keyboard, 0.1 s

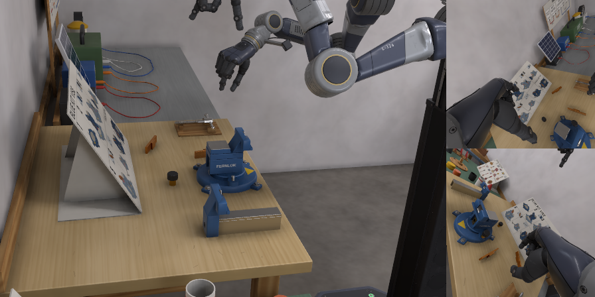R 35 501 1513, -31 94 -15, -57 -30 -77, 26, tips 15 18 124, 15 75 126, 6 44 74, -10 40 66, -22 39 60. L -7 258 1263, -8 99 14, 95 11 -28, 70, tips 15 11 123, 15 -104 124, 6 -44 74, -10 -40 66, -21 -39 61. Base. Camera 692, 2 42 91, 100 -4 0

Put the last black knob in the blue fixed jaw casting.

L> a4 f13 s1 q2 j1 x17 index 0 1 0
